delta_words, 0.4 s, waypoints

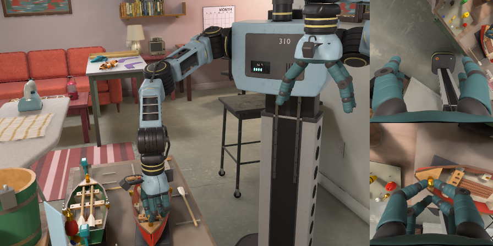R -102 559 880, -1 100 4, -42 -4 91, 6, tips 19 -12 130, 19 10 131, -19 6 130, -19 -4 130. L 255 209 726, 0 100 0, -84 0 54, 112, tips 19 66 131, 19 -66 131, -19 -66 131, -19 66 131. Base. Camera 678, -1 32 95, 100 4 0

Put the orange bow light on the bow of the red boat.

R down 3 close 6t500514494i500479489m500480489r500521488 L right 0 tipaway 0 B500500500
